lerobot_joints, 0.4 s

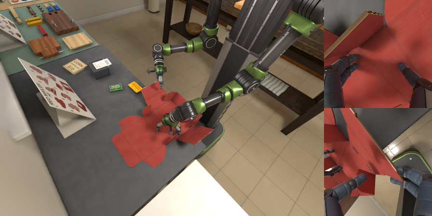R joints 28 -15 100 69 -84 94, 405 -201 69, 18 45 -88, -55 -69 -47, 45, tips 0 -31 129, 12 31 131, -12 32 131. L joints -15 12 73 25 -52 139, 566 58 19, 0 1 -100, 70 -72 -1, 90, tips 0 54 146, 12 -53 147, -12 -53 147. Torso joints 770. Base. Camera 944 341 864, -44 -41 -80, -76 65 8
{"right_j1.pos": 27.6, "right_j2.pos": -15.0, "right_j3.pos": 99.8, "right_j4.pos": 68.7, "right_j5.pos": -83.9, "right_j6.pos": 94.1, "right_grip.pos": 36, "right_thumb_x.pos": 0.0, "right_thumb_y.pos": -31.2, "right_thumb_z.pos": 129.1, "right_index_x.pos": 11.5, "right_index_y.pos": 31.0, "right_index_z.pos": 130.8, "right_middle_x.pos": -11.5, "right_middle_y.pos": 31.7, "right_middle_z.pos": 130.8, "left_j1.pos": -14.6, "left_j2.pos": 11.8, "left_j3.pos": 72.7, "left_j4.pos": 24.6, "left_j5.pos": -51.7, "left_j6.pos": 139.1, "left_grip.pos": 71, "left_thumb_x.pos": 0.0, "left_thumb_y.pos": 54.1, "left_thumb_z.pos": 145.6, "left_index_x.pos": 11.5, "left_index_y.pos": -52.9, "left_index_z.pos": 146.6, "left_middle_x.pos": -11.5, "left_middle_y.pos": -53.2, "left_middle_z.pos": 146.6, "t1.pos": 770.1, "forward.pos": 0.0, "left.pos": 0.0, "turn_left.pos": 0.0}

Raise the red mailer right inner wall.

{"right_j1.pos": 25.3, "right_j2.pos": -15.7, "right_j3.pos": 104.4, "right_j4.pos": 73.5, "right_j5.pos": -94.5, "right_j6.pos": 84.8, "right_grip.pos": 35, "right_thumb_x.pos": 0.0, "right_thumb_y.pos": -31.6, "right_thumb_z.pos": 129.1, "right_index_x.pos": 11.5, "right_index_y.pos": 30.8, "right_index_z.pos": 131.0, "right_middle_x.pos": -11.5, "right_middle_y.pos": 29.2, "right_middle_z.pos": 130.2, "left_j1.pos": -14.4, "left_j2.pos": 11.3, "left_j3.pos": 71.7, "left_j4.pos": 25.5, "left_j5.pos": -50.4, "left_j6.pos": 137.9, "left_grip.pos": 69, "left_thumb_x.pos": 0.0, "left_thumb_y.pos": 51.4, "left_thumb_z.pos": 145.8, "left_index_x.pos": 11.5, "left_index_y.pos": -53.5, "left_index_z.pos": 146.8, "left_middle_x.pos": -11.5, "left_middle_y.pos": -51.2, "left_middle_z.pos": 147.7, "t1.pos": 769.4, "forward.pos": 0.0, "left.pos": 0.0, "turn_left.pos": 0.0}
